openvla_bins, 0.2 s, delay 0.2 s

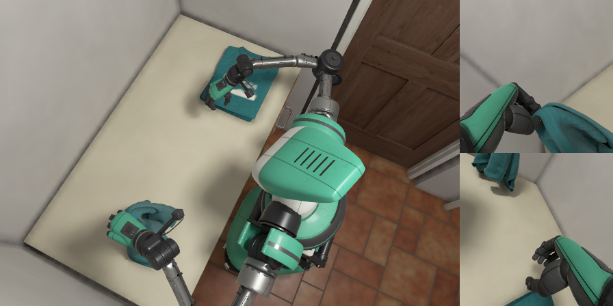R -42 -196 1358, -1 37 93, -94 32 -14, 34, tips 15 22 124, 21 71 125, 4 72 125, -12 72 122, -28 74 109. L -308 197 974, -38 13 92, 76 60 23, 1, tips 16 -36 125, 22 -52 126, 4 -52 126, -13 -48 122, -28 -49 109. Base. Camera 2187, 2 -35 -93

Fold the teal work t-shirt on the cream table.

128 128 128 128 128 128 92 128 128 128 128 128 128 128 128 128 128 128 128 128 128 128 131 103 109 136 120 137 0 128 128 128 128 128 128 128 128 128 128 128 128 128 128 128 128 128 128
